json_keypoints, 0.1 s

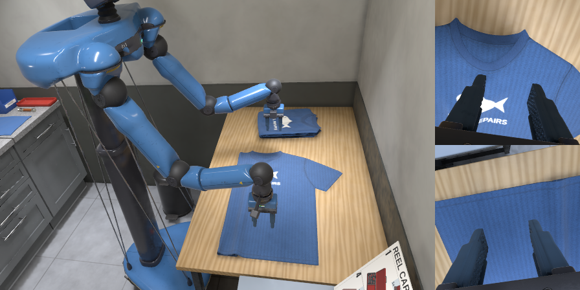R 578 -313 186, 0 0 -100, -100 0 0, 50. L 578 308 187, 0 0 -100, 100 1 0, 51. Base. Camera 673 -1120 1096, -22 79 -57, 98 19 -11
{"right": {"points": [577.6, -313.2, 306.5, 612.7, -313.1, 186.5, 542.6, -312.8, 186.5]}, "left": {"points": [578.0, 308.5, 307.1, 613.2, 308.2, 187.1, 542.4, 307.9, 187.2]}, "base": [0.0, 0.0, 0.000]}

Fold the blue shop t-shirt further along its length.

{"right": {"points": [578.1, -313.2, 283.1, 613.1, -313.1, 163.0, 543.0, -312.8, 163.1]}, "left": {"points": [579.1, 308.6, 283.7, 614.1, 308.1, 163.6, 543.3, 307.8, 163.8]}, "base": [-0.1, -0.1, 0.000]}
